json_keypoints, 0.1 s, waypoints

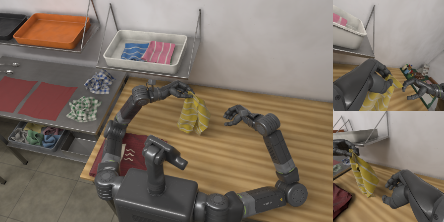R 478 -204 256, -6 66 -74, 98 16 7, 23, tips 15 28 124, 21 65 125, 4 66 125, -12 66 122, -28 68 109. L 513 -34 346, -10 -93 -35, -99 12 -3, 0, tips 16 -44 122, 21 -58 125, 4 -57 125, -13 -53 122, -28 -55 109. Base. Camera -302 -249 1293, 58 24 -78, 27 -96 -10
{"right": {"points": [484.6, -284.3, 345.4, 456.5, -208.0, 254.6, 498.6, -201.0, 257.5], "thumb": [15.2, 27.8, 124.4], "index": [20.8, 65.2, 125.1], "middle": [4.2, 65.9, 125.2], "ring": [-12.3, 66.5, 121.7], "little": [-27.7, 68.1, 109.3]}, "left": {"points": [525.1, 77.9, 387.6, 503.0, -32.8, 345.8, 522.8, -35.2, 346.4], "thumb": [15.8, -44.1, 122.0], "index": [21.1, -58.3, 125.3], "middle": [3.9, -57.4, 124.8], "ring": [-12.8, -52.6, 122.0], "little": [-27.8, -54.9, 109.1]}, "base": [0.0, 0.0, 0.000]}

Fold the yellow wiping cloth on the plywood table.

{"right": {"points": [466.2, -281.1, 353.0, 450.6, -184.5, 280.3, 493.7, -186.0, 281.9], "thumb": [14.5, 27.5, 124.5], "index": [20.8, 65.1, 125.1], "middle": [4.2, 66.2, 125.3], "ring": [-12.1, 66.6, 121.7], "little": [-27.6, 68.2, 109.3]}, "left": {"points": [524.1, 76.8, 388.2, 501.9, -33.9, 346.3, 521.8, -36.3, 347.0], "thumb": [17.3, -57.3, 115.8], "index": [20.5, -47.6, 120.9], "middle": [4.2, -52.9, 122.8], "ring": [-12.8, -52.5, 122.0]}, "base": [0.1, 0.1, 0.000]}
